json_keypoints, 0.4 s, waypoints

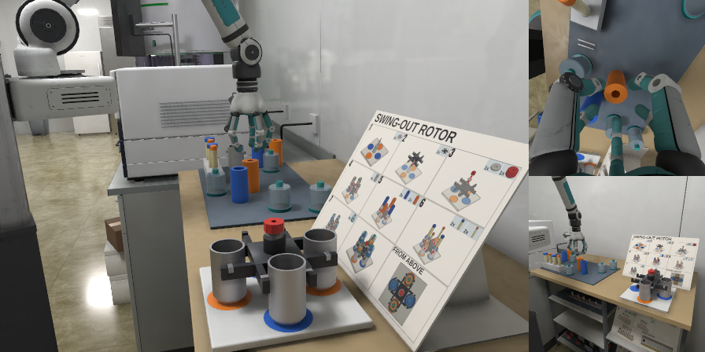R 525 -59 144, -1 -1 -100, 52 -85 0, 63, tips 0 -40 146, 38 -12 147, 23 31 146, -23 32 147, -37 -12 147. Base. Camera -86 -1059 376, 53 80 -27, 83 -56 -3
{"arm": {"points": [525.9, -58.5, 264.2, 503.6, -24.1, 144.0, 546.7, -94.7, 144.3], "thumb": [0.0, -39.7, 146.3], "index": [38.0, -12.0, 146.8], "middle": [22.9, 31.5, 146.1], "ring": [-23.1, 32.0, 146.5], "little": [-37.3, -12.1, 146.8]}, "base": [0.0, 0.0, 0.000]}

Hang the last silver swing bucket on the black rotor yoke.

{"arm": {"points": [578.8, 83.1, 263.3, 558.8, 119.6, 143.4, 598.3, 46.9, 143.3], "thumb": [0.0, -39.3, 146.3], "index": [37.7, -11.9, 146.7], "middle": [22.9, 31.6, 146.1], "ring": [-23.2, 32.4, 146.6], "little": [-36.9, -12.2, 146.8]}}
